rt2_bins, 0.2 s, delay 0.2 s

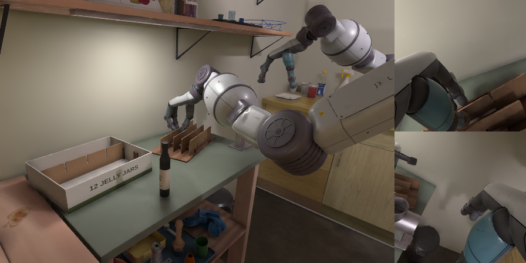R 698 -59 272, 0 0 -100, 100 0 0, 119, tips 21 -14 152, 30 130 154, 6 130 155. L 929 245 69, 7 3 -100, -91 -40 -8, 11, tips 22 -42 153, 30 -73 154, 5 -74 154. Base. Camera 159 853 408, 69 -64 -34, -66 -75 5

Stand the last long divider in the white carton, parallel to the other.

0 128 128 128 128 128 128 0 128 128 128 128 128 128 128 128 128 128 128 128 128 128 128 255 128 127 128 128 130 128 128 130 128 128 128 128
